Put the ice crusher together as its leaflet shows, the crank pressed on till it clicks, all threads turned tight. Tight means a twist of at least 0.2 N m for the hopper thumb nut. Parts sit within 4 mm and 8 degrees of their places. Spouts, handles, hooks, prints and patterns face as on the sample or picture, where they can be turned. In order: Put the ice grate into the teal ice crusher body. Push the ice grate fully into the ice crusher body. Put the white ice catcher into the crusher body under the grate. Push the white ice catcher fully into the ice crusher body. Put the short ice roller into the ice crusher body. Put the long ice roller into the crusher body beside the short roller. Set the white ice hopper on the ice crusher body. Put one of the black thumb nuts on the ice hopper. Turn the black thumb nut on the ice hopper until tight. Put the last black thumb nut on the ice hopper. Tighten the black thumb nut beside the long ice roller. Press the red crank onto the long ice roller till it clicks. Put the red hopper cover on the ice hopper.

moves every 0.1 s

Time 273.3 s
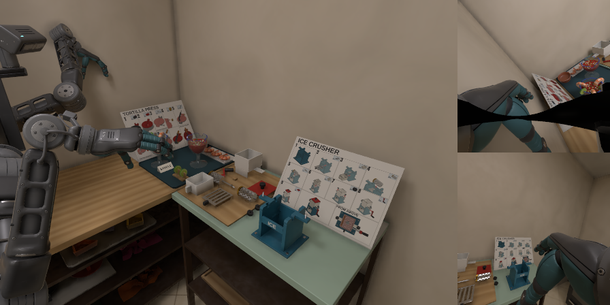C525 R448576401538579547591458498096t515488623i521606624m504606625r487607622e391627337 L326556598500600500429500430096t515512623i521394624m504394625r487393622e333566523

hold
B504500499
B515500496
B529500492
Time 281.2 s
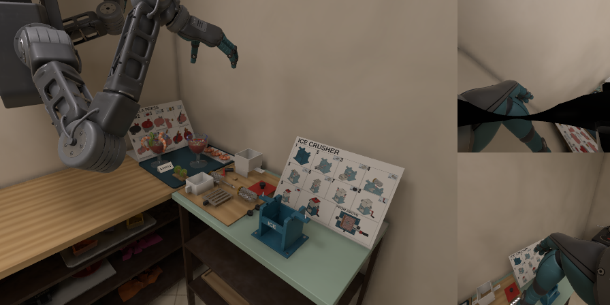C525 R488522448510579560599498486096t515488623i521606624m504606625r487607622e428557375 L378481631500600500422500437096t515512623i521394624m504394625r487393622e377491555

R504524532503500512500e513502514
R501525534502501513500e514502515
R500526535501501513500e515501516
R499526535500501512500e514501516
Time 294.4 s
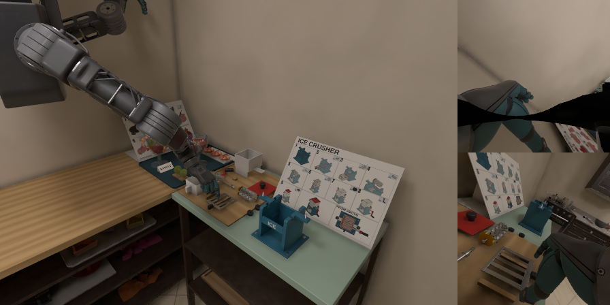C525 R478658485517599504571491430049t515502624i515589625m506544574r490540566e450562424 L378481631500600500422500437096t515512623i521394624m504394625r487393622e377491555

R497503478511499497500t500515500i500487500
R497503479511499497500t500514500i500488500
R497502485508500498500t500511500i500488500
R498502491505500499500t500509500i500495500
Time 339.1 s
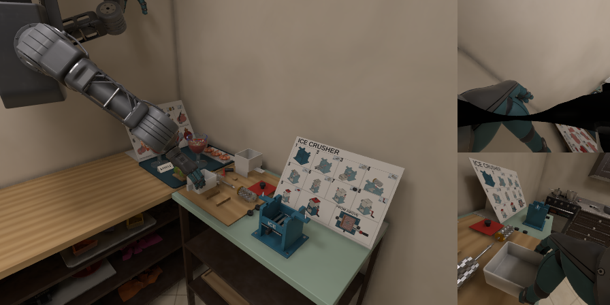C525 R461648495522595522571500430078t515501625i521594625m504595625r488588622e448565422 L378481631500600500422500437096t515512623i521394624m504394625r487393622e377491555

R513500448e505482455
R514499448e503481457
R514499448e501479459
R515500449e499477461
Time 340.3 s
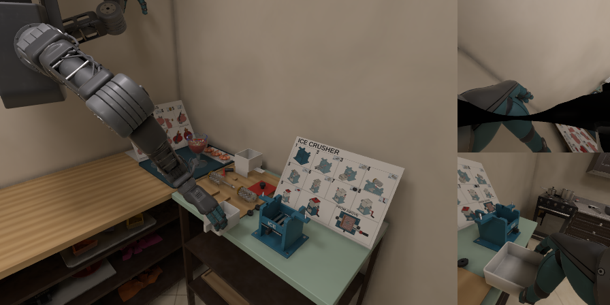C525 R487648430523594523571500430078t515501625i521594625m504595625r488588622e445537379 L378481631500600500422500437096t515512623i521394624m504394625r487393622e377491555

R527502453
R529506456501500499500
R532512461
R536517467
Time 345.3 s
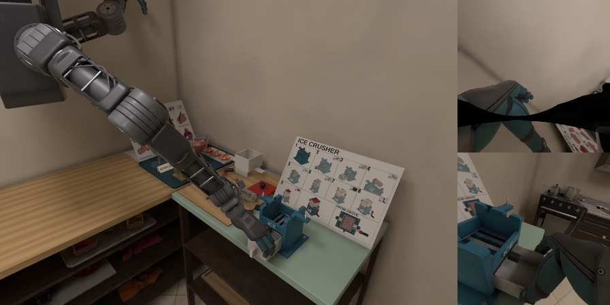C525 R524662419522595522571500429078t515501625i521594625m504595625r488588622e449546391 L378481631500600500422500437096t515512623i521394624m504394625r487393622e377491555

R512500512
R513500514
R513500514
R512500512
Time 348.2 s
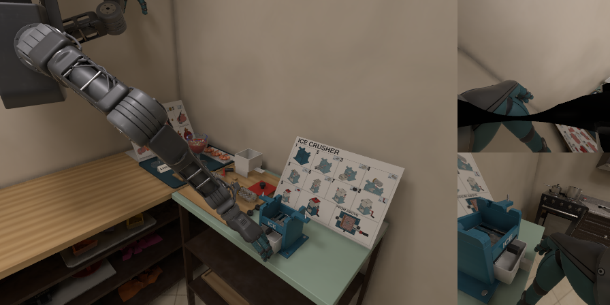C525 R518664419522595523572500431096t515488623i521606624m504606625r487607621e448546389 L378481631500600500422500437096t515512623i521394624m504394625r487393622e377491555

R473504512
R483502515
R493501516
R504500515
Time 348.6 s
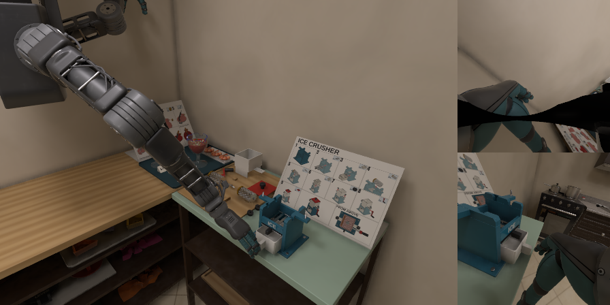C525 R510665424522595523572500430096t515488623i521606624m504606625r487607621e447547388 L378481631500600500422500437096t515512623i521394624m504394625r487393622e377491555

R510500514
R513500512
R512500512
R510500510
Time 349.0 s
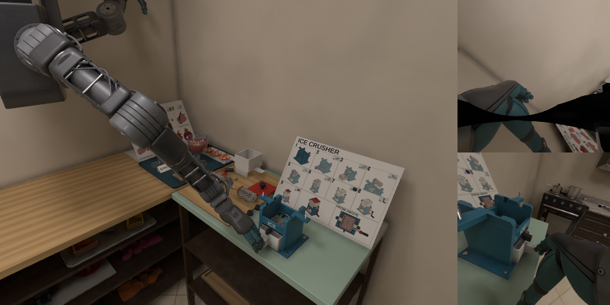C525 R515665430522595523572500431096t515488623i521606624m504606625r487607621e449549392 L378481631500600500422500437096t515512623i521394624m504394625r487393622e377491555

R508500508
R506500506
R504500505
R503500503
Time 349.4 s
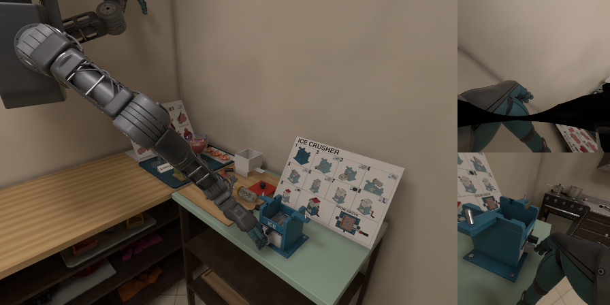C525 R517665432522595523572500431096t515488623i521606624m504606625r487607621e449550395 L378481631500600500422500437096t515512623i521394624m504394625r487393622e377491555

Ri501499500
hold
hold
hold
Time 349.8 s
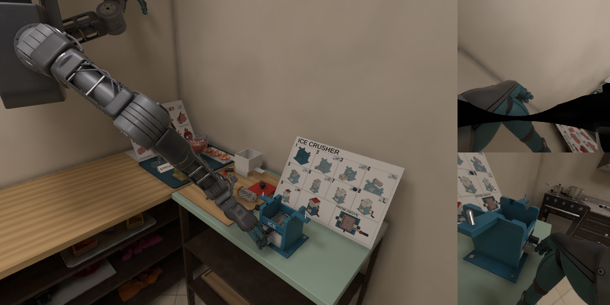C525 R518665432522595523572500430096t515488623i520606624m504606625r487607621e449550395 L378481631500600500422500437096t515512623i521394624m504394625r487393622e377491555

R495497497
R489493494
R486480492e500480482
R487466493
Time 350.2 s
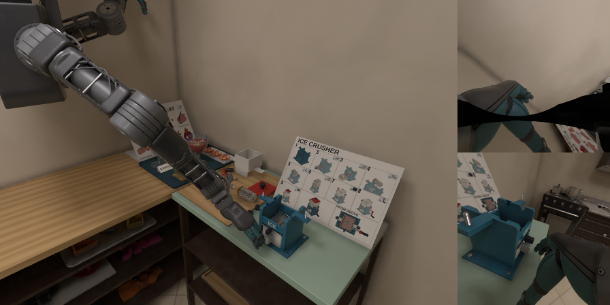C525 R515663431522595523572500430096t515488623i522605624m504606625r487607621e449546391 L378481631500600500422500437096t515512623i521394624m504394625r487393622e377491555

R493453495
R497447497
R500443500
R500443501
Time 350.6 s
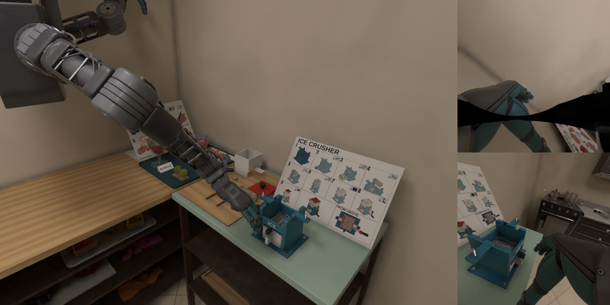C525 R512640429522595523572500430096t515488623i522605624m504606625r487607621e447532380 L378481631500600500422500437096t515512623i521394624m504394625r487393622e377491555

R500447501500500501500
R500453500
R500465500
R500478500
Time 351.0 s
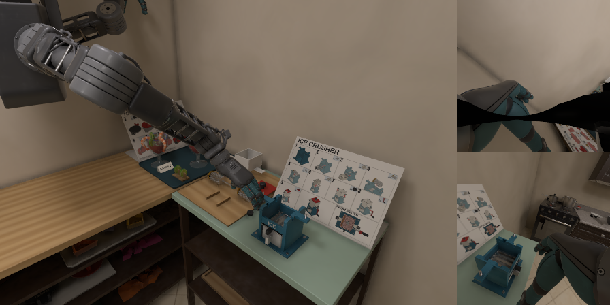C525 R512620429521595523572500430096t515488623i522605624m504606625r487607621e443523373 L378481631500600500422500437096t515512623i521394624m504394625r487393622e377491555

R500490500
hold
hold
hold
B503501500
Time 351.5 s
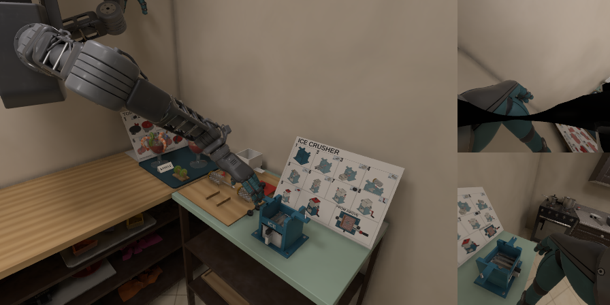C525 R512617429521595523572501430096t515488623i522605624m504606625r487607621e442521372 L378481631500600500422500437096t515512623i521394624m504394625r487393622e377491555

B513501500
B528502500
B542504500
B553506501
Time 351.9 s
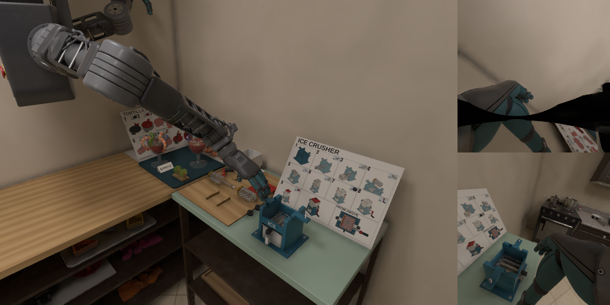C525 R519618436521595523572501430096t515488623i522605624m504606625r487607621e449521379 L385481638500600500422500437096t515512623i521394624m504394625r487393622e384491562

R501500501 B560506501
B563506501
B560505500
B554505500
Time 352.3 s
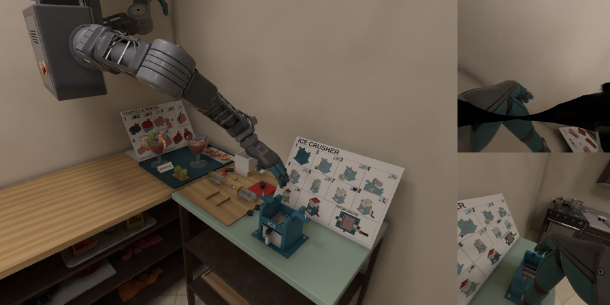C525 R538618455521595523572501431096t515488623i522605624m504606625r487607621e468521397 L403481656500600500423500437096t515512623i521394624m504394625r487393622e402491580

B545504500
B533503500
B518502500
hold
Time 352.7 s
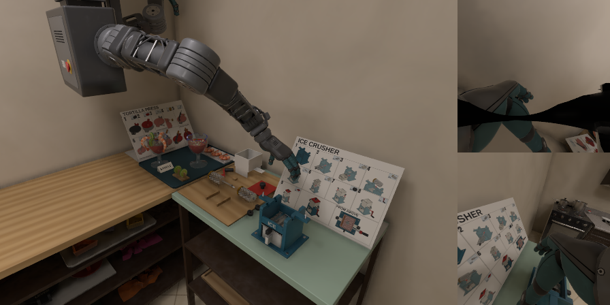C525 R549617466521595523572501430096t515488623i522605624m504606625r487607621e478521408 L413481667500600500423500437096t515512623i521394624m504394625r487393622e413491591

hold
hold
hold
hold
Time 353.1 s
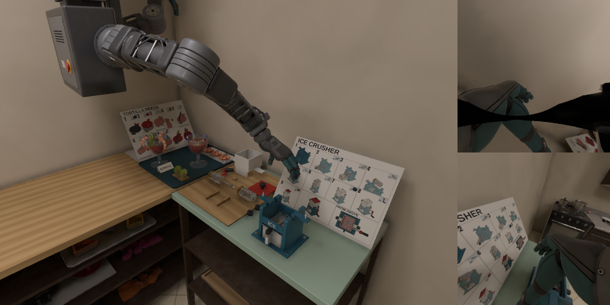C525 R548618465521595523572501430096t515488623i522605624m504606625r487607621e478521407 L413481666500600500423500437096t515512623i521394624m504394625r487393622e413491591

R499502502500498501500t500505502i499492502m500494500r500493500
R498504504500495501500t500512502i499483502m500488500r500487500
R495507507499491502500t500512501m500489500r500487500
R493509509499487504500t500511501i500489500m500489500r500487500
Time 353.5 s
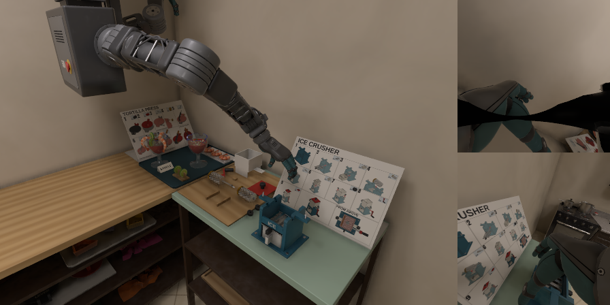C525 R546620467517596524578502437079t515498625i521589626m504595625r487594621e478522407 L413481666500600500423500437096t515512623i521394624m504394625r487393622e413491591

R492511512499484505500t500507500i500491500m500488500r500487500
R492512513498483505500i500492500m500488500r500489500
R491514514498482505500t500502498i500497500m500494500r500495500
R491514515499481505500t500507499i500497500m500495500r500497500
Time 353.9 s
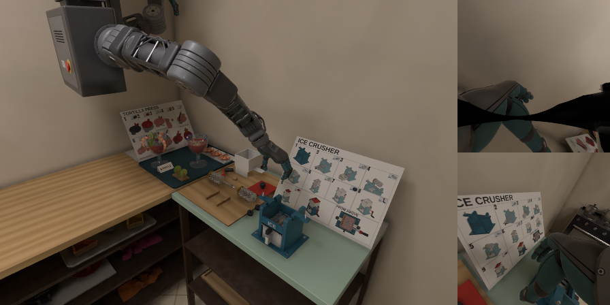C525 R542625473503597524591507459063t515505625i521582626m504583626r487582621e479523408 L413481666500600500423500437096t515512623i521394624m504394625r487393622e413491591

R491513514499482505500t500502500i500500499m500499500
R491513514498482505500t500506500i500494499m500496499
R491513514497482504500i500499500m500499500
R491514515497482504500m500499500
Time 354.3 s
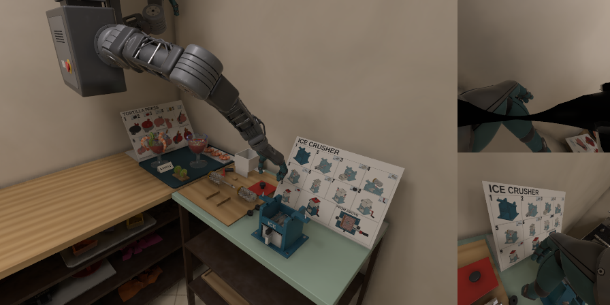C525 R538631479491598520598512484053t515511625i521579625m504580625r488581621e480525410 L413481666500600500423500437096t515512623i521394624m504394625r487393622e413491591

R491514515497482504500t500504500i500499500m500499500
R491513515497482504500t501514498i500493499m500495499
R490513515497482504500t500501500i500501500m499500500
R490513515496482504500m500501500
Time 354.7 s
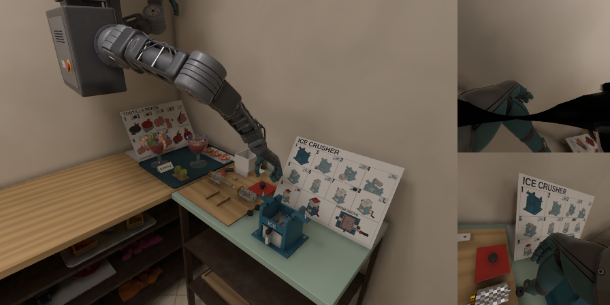C525 R533636484481598512598518509045t515518624i521577625m504578625r488581621e482528413 L413481666500600500423500437096t515512623i521394624m504394625r487393622e413491591

R491513515496482504500
R491513515496482503500m500501500
R491513515496482503500
R490514515496482503500
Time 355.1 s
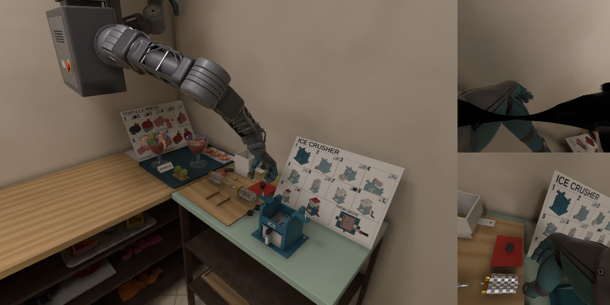C525 R530641490476597501593523530051t515514625i521580626m504580625r488581621e484532417 L413481666500600500423500437096t515512623i521394624m504394625r487393622e413491591

R491513515495482503500e509507516
R489514516495481503500
R490513516496481502500
R489514514495482502500
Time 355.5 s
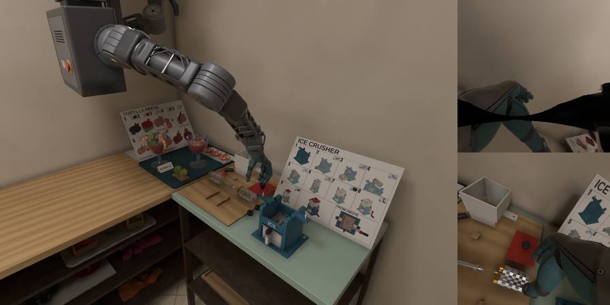C525 R525647495473596488580529552052t515514625i521580626m504580625r488581621e487536424 L413481666500600500423500437096t515512623i521394624m504394625r487393622e413491591

R491512514495484502500
R492511513496486501500
R493508509497489501500
R495506505498493500500
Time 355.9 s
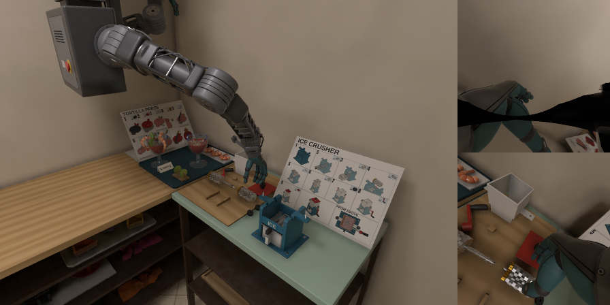C525 R522652500475594476567534566052t515514625i521580626m504580625r488581621e489540430 L413481666500600500423500437096t515512623i521394624m504394625r487393622e413491591

R499502503499496500500
hold
hold
R500500500
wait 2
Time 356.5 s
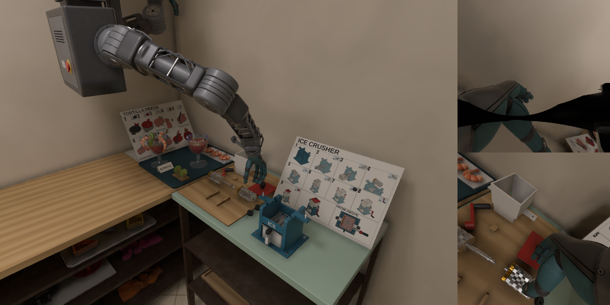C525 R522652501476594475565535567052t515514625i521580626m504580625r488581621e490540431 L413481666500600500423500437096t515512623i521394624m504394625r487393622e413491591

R498505499500501500500
R496510498
R494516497500501500500
R495520495
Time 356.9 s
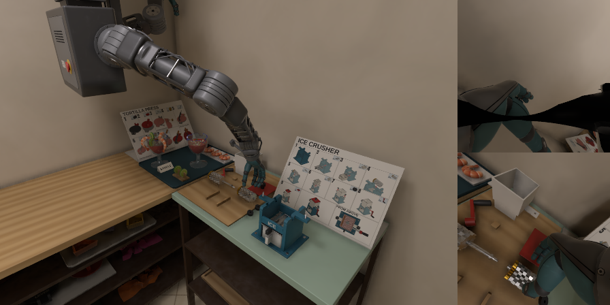C525 R520657500475594476566535566052t515514625i521580626m504580625r488581621e489542432 L413481666500600500423500437096t515512623i521394624m504394625r487393622e413491591

R494522495
R494521495
R495517496
R497513496
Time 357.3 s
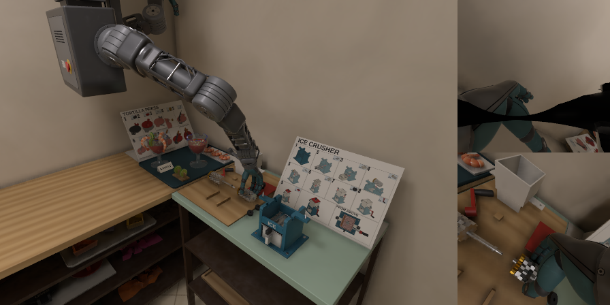C525 R518665498475594476566535567051t515514625i521580626m504579625r488581621e488546433 L413481666500600500423500437096t515512623i521394624m504394625r487393622e413491591

R498507498
R499504498500500500500m500503501
hold
Rm500505502
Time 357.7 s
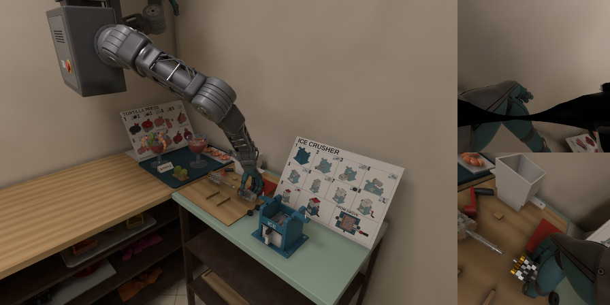C525 R518665498476594476566534567050t515513625i521580626m504577624r488581621e488547434 L413481666500600500423500437096t515512623i521394624m504394625r487393622e413491591

R499502499m500506502
Ri501501500
Rm500507501
Rt500505500i500495500m500498501r500495500
Rm500496501
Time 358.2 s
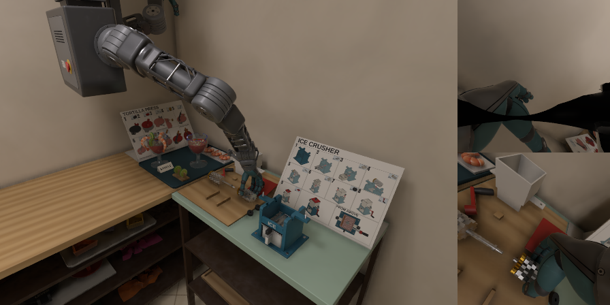C525 R518666498476594476566533567047t515515625i521578626m504576625r488579621e488547433 L413481666500600500423500437096t515512623i521394624m504394625r487393622e413491591

Rt500505500i500495500m500496500r500495500
Rt500500499i500494500m500495500r500495500
Ri500494500m500495500r500495500
Ri500494500m499500500r500495500
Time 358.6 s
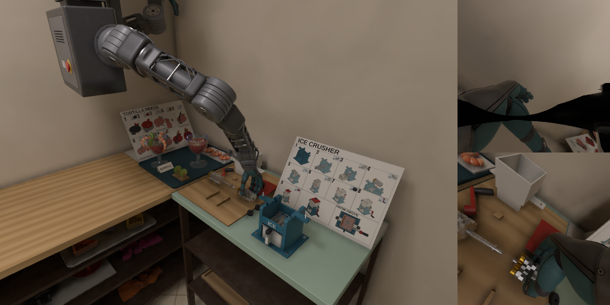C525 R518666498476594476566534567042t515515624i521572626m504571626r488572621e488547434 L413481666500600500423500437096t515512623i521394624m504394625r487393622e413491591

Rt501507499i500497499m500499499r500494500
Rt502519498i500493498m500497499
Rt502529494i499488496m500494498r500497499
Rt502530493i499485496m500493498r500496499
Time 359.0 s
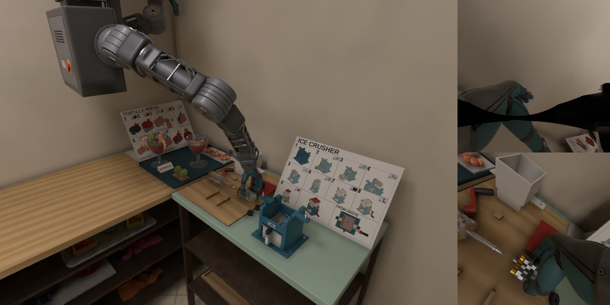C525 R518666498476594476566534567038t515518624i521571625m504571625r487570622e488547434 L413481666500600500423500437096t515512623i521394624m504394625r487393622e413491591

Rt502530493i499484496m500491498r500495499
Rt502530492r501496499
Ri500484496r501496499
Rt501530492r501496499
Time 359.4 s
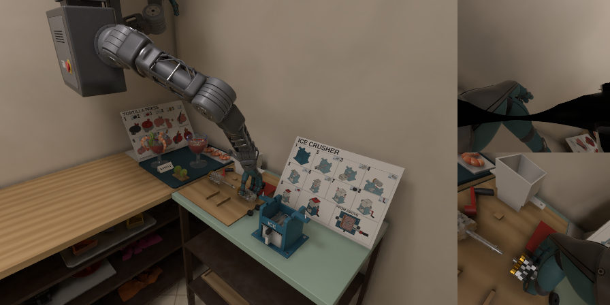C525 R518666498476594476566534567038t515518624i521571625m504570625r488569621e488547434 L413481666500600500423500437096t515512623i521394624m504394625r487393622e413491591

hold
R499501498
R499495499500500500500
R499487500
R501473501e502483489
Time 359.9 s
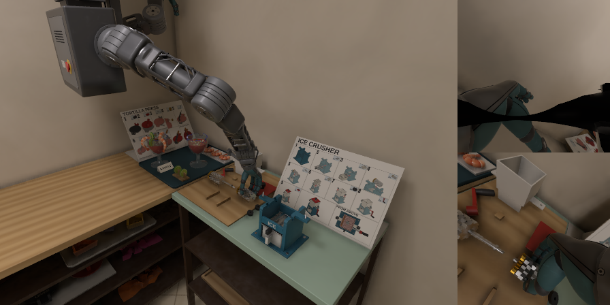C525 R517664498476594476566534567038t515518624i521571625m504571626r488569621e488546432 L413481666500600500423500437096t515512623i521394624m504394625r487393622e413491591

R501462499501500500500e501476483
R498456487502500499500
R493457474503501498500
R491460465505501497500
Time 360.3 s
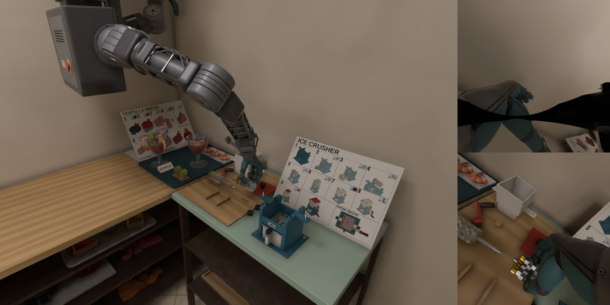C525 R516647493478595479567530567038t515518624i521571625m504571626r488569621e486534421 L413481666500600500423500437096t515512623i521394624m504394625r487393622e413491591

R490464462506500496500
R489466460506500496500
R489466459506500496500
R490466459506500497500
